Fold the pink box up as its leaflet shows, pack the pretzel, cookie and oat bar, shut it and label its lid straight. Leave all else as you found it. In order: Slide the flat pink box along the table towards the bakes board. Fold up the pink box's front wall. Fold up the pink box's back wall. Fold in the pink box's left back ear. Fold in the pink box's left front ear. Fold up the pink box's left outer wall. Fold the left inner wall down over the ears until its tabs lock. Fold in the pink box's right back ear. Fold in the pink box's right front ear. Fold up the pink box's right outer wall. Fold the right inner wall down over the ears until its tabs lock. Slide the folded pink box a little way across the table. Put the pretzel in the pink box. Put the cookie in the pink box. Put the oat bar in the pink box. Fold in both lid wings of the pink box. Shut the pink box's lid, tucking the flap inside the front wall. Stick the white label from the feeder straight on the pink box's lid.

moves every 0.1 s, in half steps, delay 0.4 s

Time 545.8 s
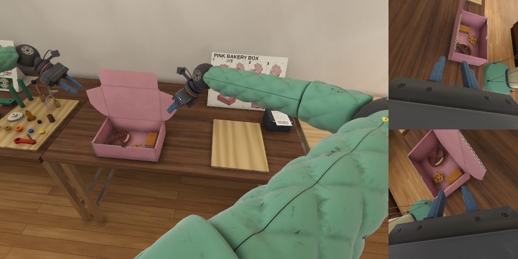C543 R483635423441579518546514588036e588561313 L377633448575566492491498400035e266575347

R511494513508486507497
R501496498504498500497
R498496496501502498497
hold
R498498499500500500500
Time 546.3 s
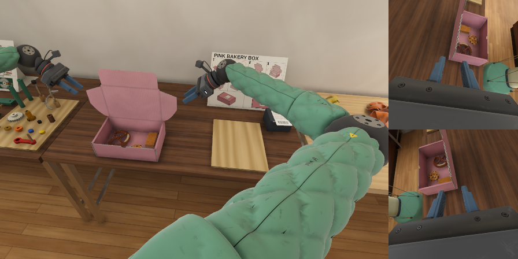C543 R494634438424565505508502600036e583575318 L377634448575566492491498400035e266575347

hold
hold
hold
hold
hold
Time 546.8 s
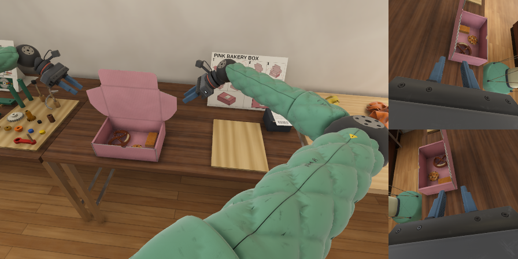C543 R493633438424565506508501600033e583576318 L377634448575566492491498400035e267575347

R499496497
hold
R498496499
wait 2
R468524499500500500497e471512532 L527524498500500500495
R441550501500500500495e459528541 L551548496503498499493
R440552503e457536540 L556552497
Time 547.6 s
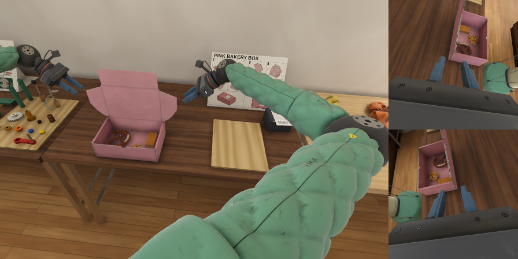C543 R493633438425565506508501600033e583576318 L377634448575566492491498400035e266575347

R454538502e465532530 L543540495500500500500
R472518499e474520524 L526520495
R486508496500502500492 L513506494500498500492
R496496495500504500500 L504498493500496500500
R498496492500506500480 L500498493500494500480
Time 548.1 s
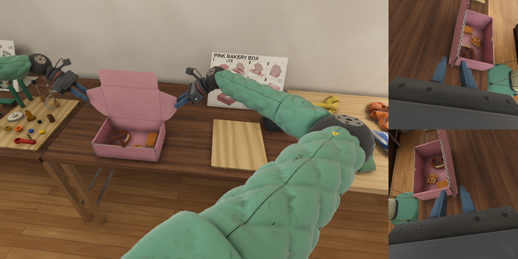C543 R483643439424565505508501600028e578579322 L387643448575566493491499400028e271579350

R500496493500510500500 L500498493500490500500
R498498492500516500500 L501496491500484500500
R498498487501524498500 L501498487500476500500
R496500484501532498500e516484486 L501498482502468501500
R495500481499536497500 L503498480499464502500
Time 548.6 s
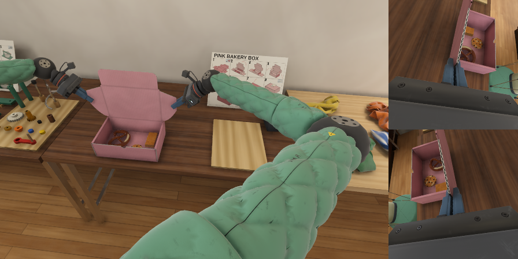C543 R480645438425565508512501599002e578580323 L389645447575566495495498400002e272580351

R493498481498538499500 L503498480499462502500
R492500483499538497500 L506498483499462502500
R492500483499536497500 L506498483499464502500e503448511
R492500486501530498500e495448516 L505498484502470501500e510444515
R492502486504526498500e491450518 L505500484503472502500e511456513
